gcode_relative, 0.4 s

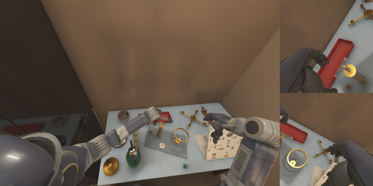R 463 -233 423, 0 0 -100, 98 20 0, 96, tips 15 -12 123, 21 106 124, 4 106 125, -13 107 122, -28 104 102. L 562 37 233, 0 0 -100, -99 11 0, 61, tips 15 -9 125, 24 -85 126, 6 -85 125, -10 -41 66, -21 -39 59. Base. Head 18 43. Camera 113 25 908, 70 22 -68, 30 -95 0

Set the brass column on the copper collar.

T1 G91 G1 X0.0 Y-0.7 Z-0.1
T2 G91 G1 X-4.7 Y-43.4 Z17.5 A0.3 B0.1 C3.1 S61.7
